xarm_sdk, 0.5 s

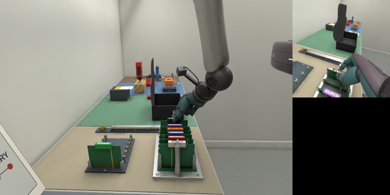R 439 -83 97, 51 5 -86, 9 -100 -1, 0, tips 17 37 124, 16 57 125, 7 45 63, -10 43 56, -22 42 51. Base. Camera 410 644 385, 18 -95 -27, -98 -17 -3
arm.set_servo_cartesian([438.5, -82.9, 96.7, -179.6, -30.7, 4.9])
arm.set_gripper_position(0)
arm.move_thumb(17.4, 36.7, 123.6)
arm.move_index(16.4, 56.7, 125.3)
arm.move_middle(6.6, 45.4, 62.7)
arm.move_ring(-9.7, 42.7, 55.8)
arm.move_little(-21.6, 41.9, 50.6)
base.move(0.0, 0.0, 0.0)

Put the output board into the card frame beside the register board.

arm.set_servo_cartesian([437.6, -82.4, 93.3, -179.1, -30.0, 4.7])
arm.move_thumb(18.8, 52.1, 117.2)
arm.move_index(19.5, 40.0, 118.0)
arm.move_middle(6.5, 45.4, 62.6)
arm.move_ring(-9.9, 42.8, 55.6)
arm.move_little(-21.4, 41.5, 50.9)
